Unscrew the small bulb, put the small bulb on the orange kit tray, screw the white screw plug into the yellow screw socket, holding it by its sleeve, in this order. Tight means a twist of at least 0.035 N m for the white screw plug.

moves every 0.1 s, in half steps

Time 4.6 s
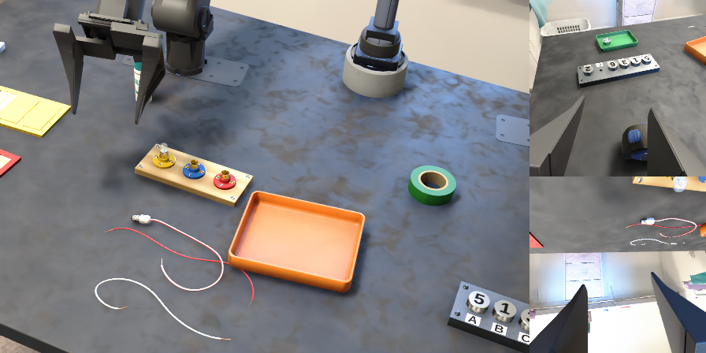C542 R461651442490560420599514498075 L621652420445543428430524568075

R500500500500500500497
R505502502503506490500
R510504504509518475494
R518506508517534457500
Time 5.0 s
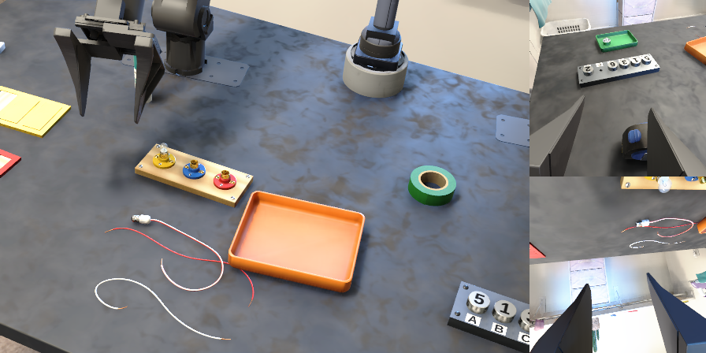C542 R462652443491564424599503490066 L621652420445543428430524568075

R526508511522548442493
R532510515527562433500
R533512519530570434494
R531510518530574441500
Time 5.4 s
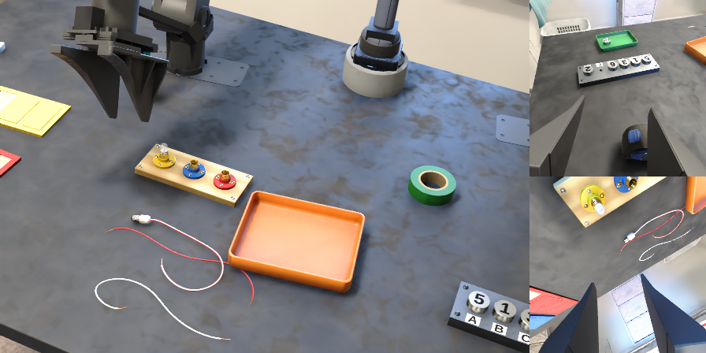C542 R469654446494580441580468449053 L621652420445543428430524568075

R531510518534578444493
R530512516534580450500
R530514516534582456493
R526518516535584463500
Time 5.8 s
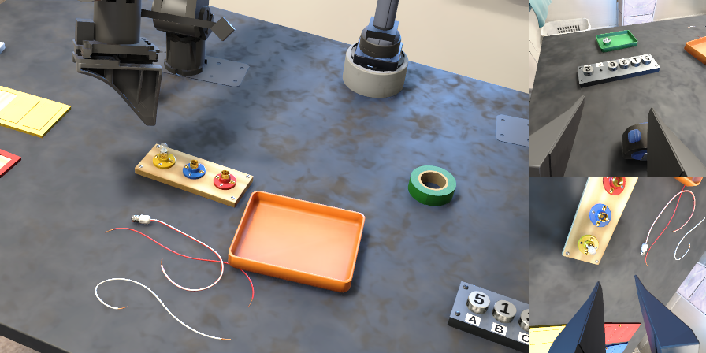C542 R475657450497593464527466410039 L621652420445543428430524568075

R523522515537588468494
R516526513537588474500
R513530510538588481497
R507528508534578489500
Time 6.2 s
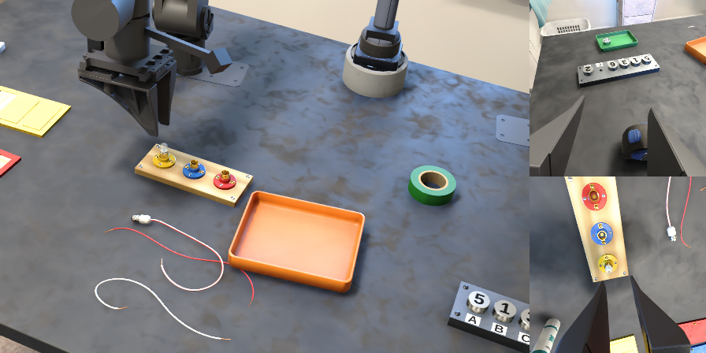C542 R478662452500599490466491406030 L621652420445543428430524568075

R505522507526560494500
R501514504516538498500
hold
hold
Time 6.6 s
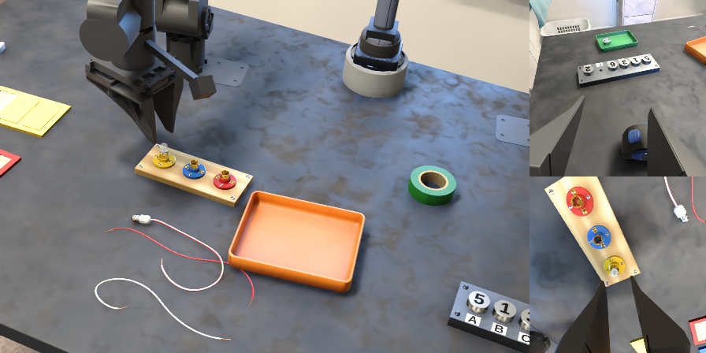C542 R479665453501600500446500416030 L621652420445543428430524568075

hold
R503510501501504502497
R503520503503508501496
R504528505503508501497
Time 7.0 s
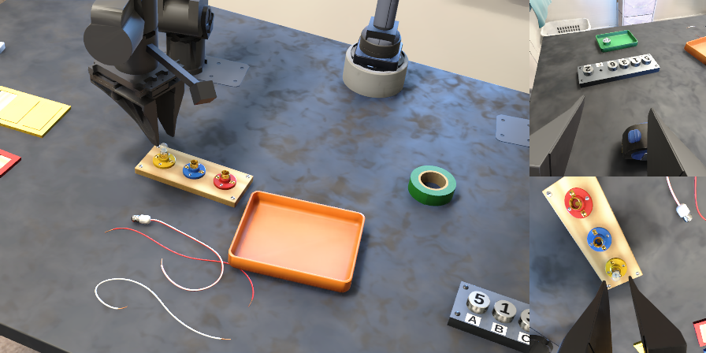C542 R480667453501600500443500418024 L621652420445543428430524568075

R501526504503508501496
R503522501502508499500
R501520502
hold
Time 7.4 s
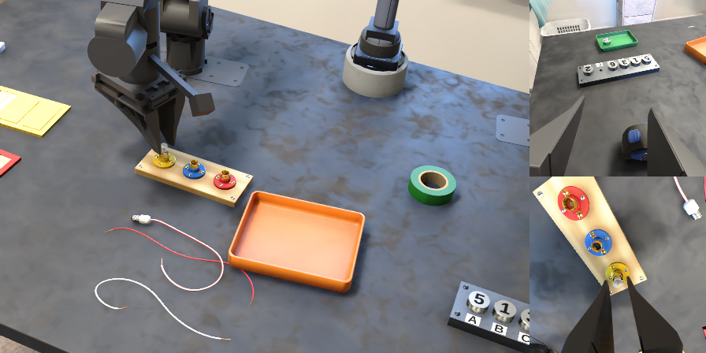C542 R480671454501600501441501419022 L621652420445543428430524568075

hold
hold
R499504498500504500496
hold
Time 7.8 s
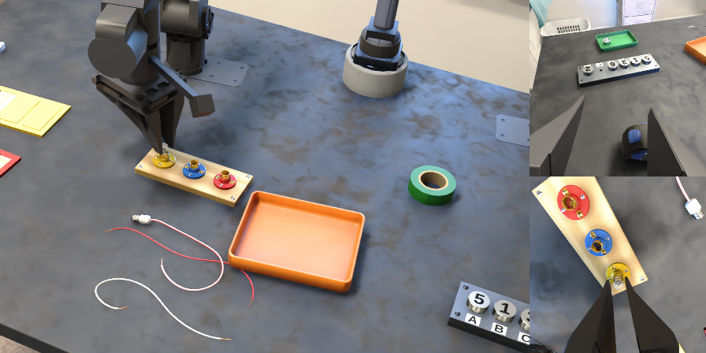C542 R480671454501600501441501420018 L621652420445543428430524568075

R502502499502504499496
R502502499
R499502498500504500496
hold
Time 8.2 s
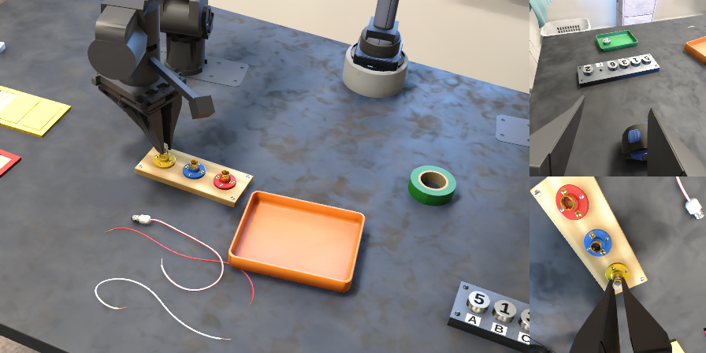C542 R480671454501600501441501419010 L621652420445543428430524568075

R502500499500504500497
hold
hold
hold
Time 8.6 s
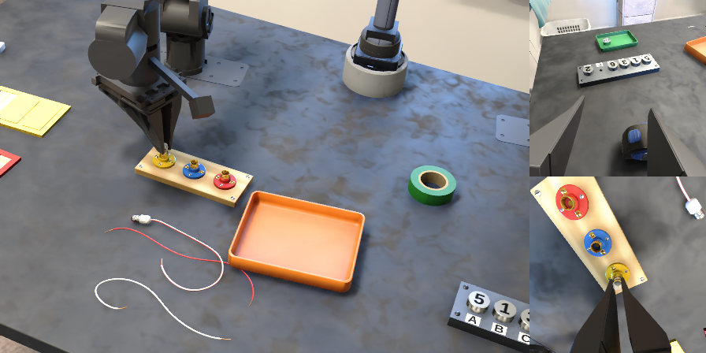C542 R480671454500600501441501419010 L621652420445543428430524568075

R502500499500480500500
R502500499500452500500
R503498501501416497500
R503498501501388497500
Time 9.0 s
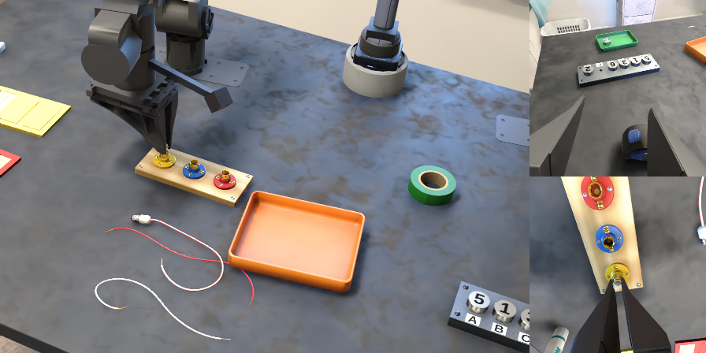C542 R479671454500600501476501403010 L621652420445543428430524568075

R503498501501374497500
R501498502501372497500
R501498502501372497500
R500498500499372498500
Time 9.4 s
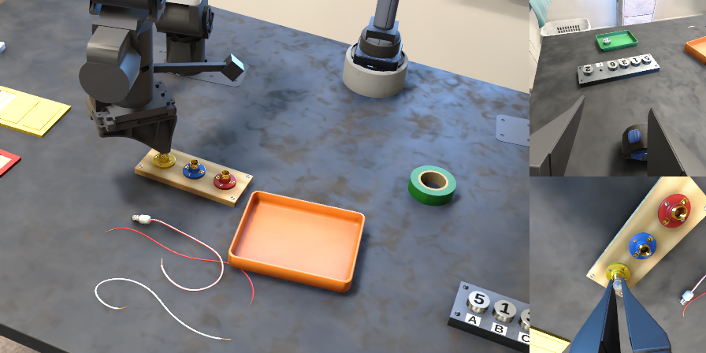C542 R479671454499600501550502414010 L621652420445543428430524568075

R500498500501372497500
R501498502501370497500
R500498500501370497500
R499496503502374499500
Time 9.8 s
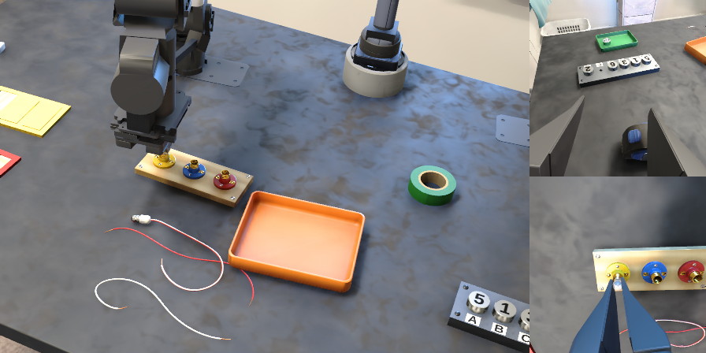C542 R478671453499600499600501495010 L621652420445543428430524568075

R499496503504374500500
R500496500504372499500
R500496500502372499500
R500496500502372499500
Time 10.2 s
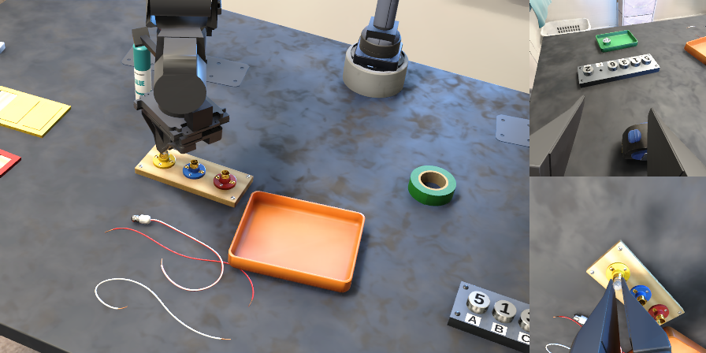C542 R478671453500600500568501573010 L621652420445543428430524568075

R501496502502372499500
R500496500500370500500
R498494501500372500500
R499494503501376502500
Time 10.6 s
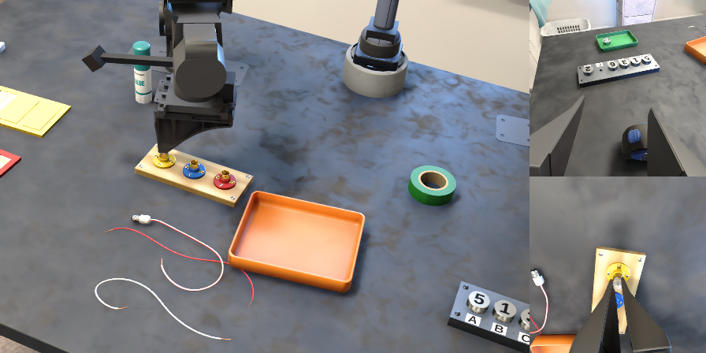C542 R479671452501600501487499599010 L621652420445543428430524568075

R500494500499398503500
R500494500498424501500
R501494502500456500500
R500494500498482501500
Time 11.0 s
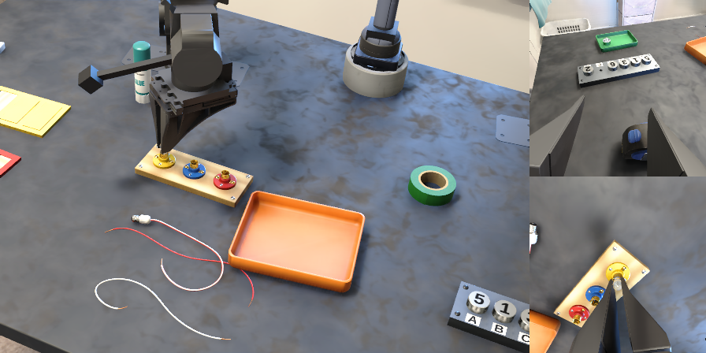C542 R479671452501600501445500584010 L621652420445543428430524568075

hold
hold
R498494501500500500513
hold
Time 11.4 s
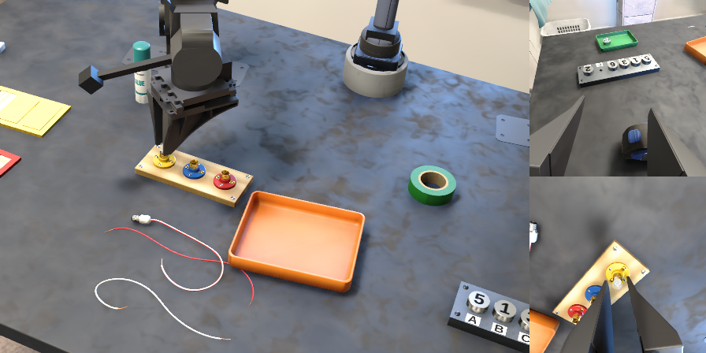C542 R479671453501600501445499583023 L621652420445543428430524568075

hold
hold
R497496499498512501500
R495496498497536503500
R493498498499568503500
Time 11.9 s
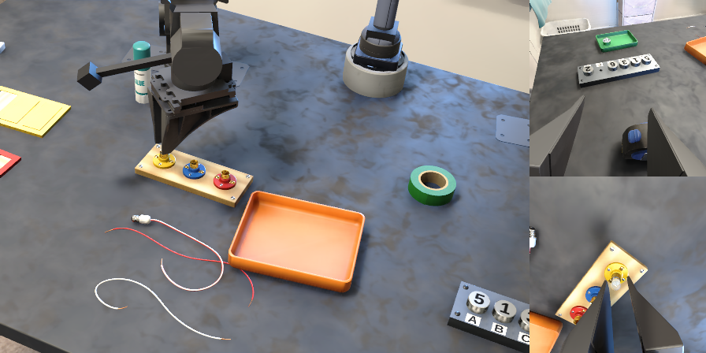C542 R479670453500600500453500588023 L621652420445543428430524568075

R495500498499598503500
R496500500499616503500
R498500501499624503500
R501500502498628501500
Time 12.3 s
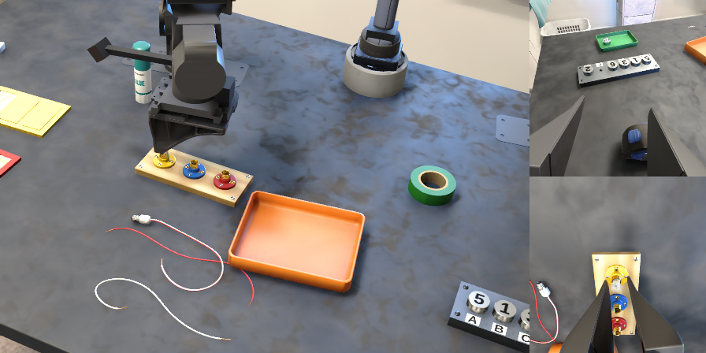C542 R478670453499600501525500597023 L621652420445543428430524568075

R499500503498630501500
R498500501499626503500
R500500500499626503500
R503500501501628502500
